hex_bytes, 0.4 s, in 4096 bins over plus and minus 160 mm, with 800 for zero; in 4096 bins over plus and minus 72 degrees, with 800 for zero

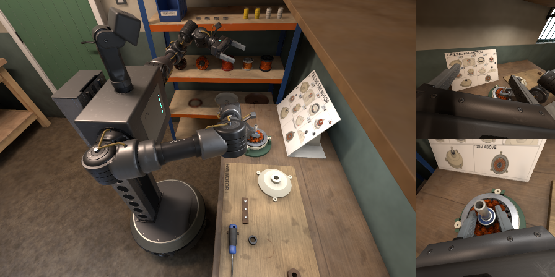R 213 742 732, 68 68 29, 40 0 -92, 43. L 126 422 959, 85 22 -48, -52 13 -85, 110. Base. Camera 1628, -3 73 68, 100 4 0

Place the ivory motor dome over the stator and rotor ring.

8048097AA80080080087B800800800800800800000800800800
